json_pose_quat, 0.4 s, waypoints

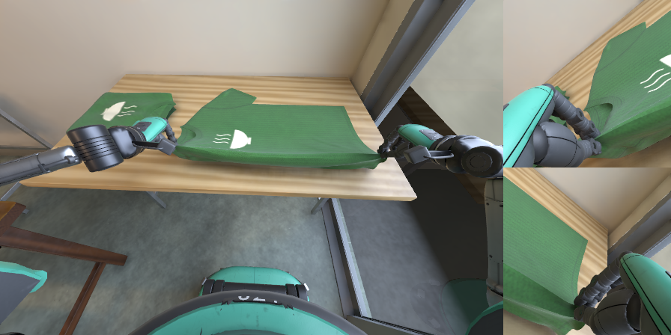R 474 -354 897, 28 1 -96, 96 0 28, 0, tips 15 40 125, 22 53 126, 6 54 126, -13 46 122, -27 49 109. L 476 260 899, 29 1 -96, -96 -1 -29, 0, tips 16 -38 126, 22 -52 126, 9 -52 126, -13 -47 121, -28 -49 109. Base. Head 3 46. Camera 144 4 1262, 58 4 -81, 5 -100 -1
{"right": {"position": [0.474, -0.354, 0.897], "rotation": [0.097, 0.700, 0.701, 0.101], "gripper": 0.000, "thumb": [0.015, 0.040, 0.125], "index": [0.022, 0.053, 0.126], "middle": [0.006, 0.054, 0.126], "ring": [-0.013, 0.046, 0.122], "little": [-0.027, 0.049, 0.109]}, "left": {"position": [0.476, 0.260, 0.899], "rotation": [0.107, -0.705, 0.694, -0.100], "gripper": 0.000, "thumb": [0.016, -0.038, 0.126], "index": [0.022, -0.052, 0.126], "middle": [0.009, -0.052, 0.126], "ring": [-0.013, -0.047, 0.121], "little": [-0.028, -0.049, 0.109]}, "base": [0.000, 0.000, 0.000], "head": [0.051, 0.798]}

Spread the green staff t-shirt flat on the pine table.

{"right": {"position": [0.466, -0.355, 0.888], "rotation": [0.097, 0.700, 0.701, 0.100], "thumb": [0.022, 0.083, 0.098], "index": [0.018, 0.025, 0.112], "middle": [0.005, 0.040, 0.118], "little": [-0.027, 0.050, 0.110]}, "left": {"position": [0.468, 0.260, 0.889], "rotation": [0.106, -0.705, 0.694, -0.100], "thumb": [0.022, -0.085, 0.098], "index": [0.018, -0.025, 0.113], "middle": [0.005, -0.038, 0.119]}}
